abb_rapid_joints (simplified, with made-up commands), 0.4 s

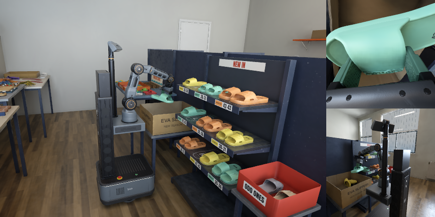R joints -3 8 105 19 71 -32, 452 81 924, -6 31 -95, -47 83 30, 78. Torso joints 327. Base. Camera -360 -1817 1375, 37 89 -27, 93 -37 3
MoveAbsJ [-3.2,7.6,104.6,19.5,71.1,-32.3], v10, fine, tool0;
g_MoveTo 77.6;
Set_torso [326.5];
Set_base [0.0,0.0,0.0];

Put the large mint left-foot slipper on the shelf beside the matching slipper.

MoveAbsJ [10.5,-3.5,116.0,14.9,69.4,-12.8], v300, fine, tool0;
g_MoveTo 68.3;
